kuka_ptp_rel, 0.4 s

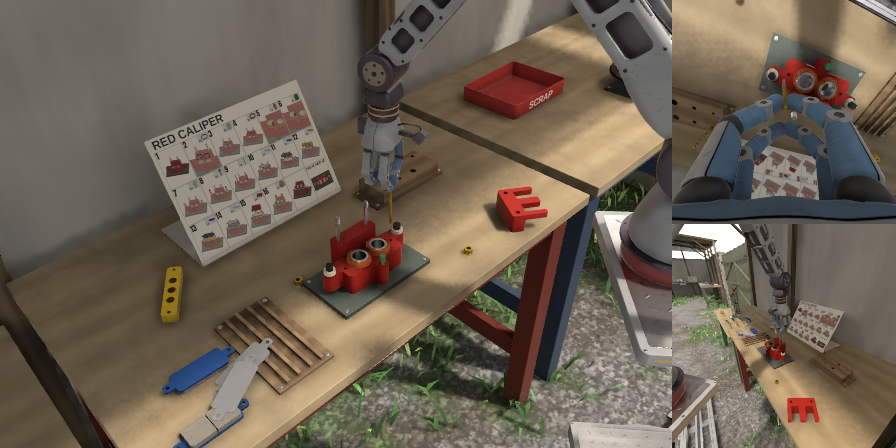R joints 23 36 107 0 37 -92, 695 -211 1026, 1 -1 -100, 35 94 0, 1, tips 18 -7 146, 18 10 146, -18 6 146, -18 -5 146. Torso joints 548. Base. Camera 626 873 1752, 12 -78 -61, -99 -12 -5

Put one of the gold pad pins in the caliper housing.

PTP_REL {A1 -0.98, A2 2.16, A3 0.93, A4 -0.35, A5 -3.14, A6 0.48}
GRIP(0.1)
